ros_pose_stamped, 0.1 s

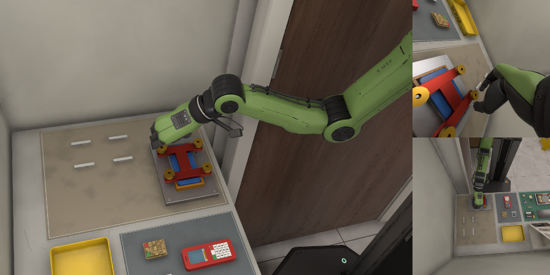R 612 -214 899, 19 -40 -90, 91 42 0, 17, tips 15 24 124, 15 69 125, 6 44 74, -10 40 66. Base. Camera 670 477 1706, -15 -65 -74, -99 10 11
pose: {position: {x: 0.6120, y: -0.2142, z: 0.8992}, orientation: {x: 0.523, y: 0.822, z: -0.119, w: 0.192}}
gripper: {position: 0.0172}
thumb: {thumb_x: 0.0153, thumb_y: 0.0241, thumb_z: 0.1238}
index: {index_x: 0.0154, index_y: 0.0692, index_z: 0.1250}
middle: {middle_x: 0.0063, middle_y: 0.0435, middle_z: 0.0737}
ring: {ring_x: -0.0099, ring_y: 0.0403, ring_z: 0.0655}
base: {forward: 0.0000, left: 0.0000, turn_left: 0.000}

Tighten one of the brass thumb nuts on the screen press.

pose: {position: {x: 0.6166, y: -0.2127, z: 0.8846}, orientation: {x: 0.514, y: 0.825, z: -0.118, w: 0.203}}
gripper: {position: 0.0196}
thumb: {thumb_x: 0.0152, thumb_y: 0.0224, thumb_z: 0.1250}
index: {index_x: 0.0153, index_y: 0.0707, index_z: 0.1255}
middle: {middle_x: 0.0062, middle_y: 0.0436, middle_z: 0.0745}
ring: {ring_x: -0.0099, ring_y: 0.0403, ring_z: 0.0668}
base: {forward: 0.0001, left: 0.0000, turn_left: 0.000}
